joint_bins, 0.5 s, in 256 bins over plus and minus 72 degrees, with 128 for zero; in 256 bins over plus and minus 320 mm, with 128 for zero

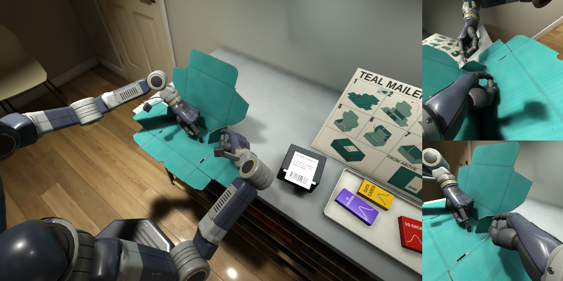R joints 37 45 -31 78 73 -82 -13, 568 -167 870, -9 57 -81, 87 45 22, 0, tips 33 78 95, 27 110 122, 6 40 64, -10 37 59, -22 37 55. L joints 16 62 -53 63 79 -76 -49, 566 -2 824, 1 -10 -100, -15 98 -10, 0, tips 33 -78 94, 29 -111 121, 6 -40 64, -10 -38 58, -22 -37 55. Torso joints 459. Base. Camera 234 -447 1505, 42 42 -80, 68 -73 -3

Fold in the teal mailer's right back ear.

119 123 127 121 131 141 96 0 128 128 128 128 128 128 128 128 128 128 128 128 128 128 128 128 128 128 128 128 128 128 0 128 128 128 128 128 128 128 128 128 128 128 128 128 128 128 128 128 128 128
